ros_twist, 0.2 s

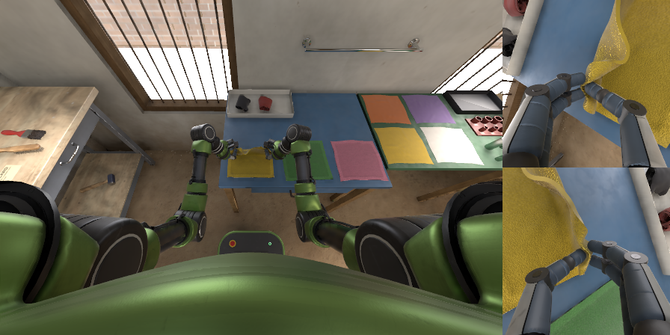R 573 -81 843, 54 39 -75, 84 -27 46, 1, tips 0 -9 143, 12 10 145, -12 9 145. L 574 84 842, 54 -39 -75, -84 -28 -46, 0, tips 0 7 142, 12 -9 145, -12 -8 144. Base. Head 0 63. Camera 97 0 1575, 45 0 -89, 0 -100 0

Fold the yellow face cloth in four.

right_twist: {linear: {x: -0.046, y: 0.002, z: 0.000}, angular: {x: -0.23, y: -0.38, z: 0.47}}
right_gripper: {position: 0.000}
right_thumb: {thumb_x: 0.000, thumb_y: 0.000, thumb_z: 0.000}
right_index: {index_x: 0.000, index_y: 0.000, index_z: 0.000}
right_middle: {middle_x: 0.000, middle_y: 0.000, middle_z: 0.000}
left_twist: {linear: {x: -0.047, y: -0.003, z: -0.004}, angular: {x: 0.22, y: -0.38, z: -0.46}}
left_gripper: {position: 0.000}
left_thumb: {thumb_x: 0.000, thumb_y: 0.000, thumb_z: 0.000}
left_index: {index_x: 0.000, index_y: 0.000, index_z: 0.000}
left_middle: {middle_x: 0.000, middle_y: 0.000, middle_z: 0.000}
cmd_vel: {linear: {x: 0.000, y: 0.000}, angular: {z: 0.00}}
head: {pan: 0.00, tilt: 0.00}
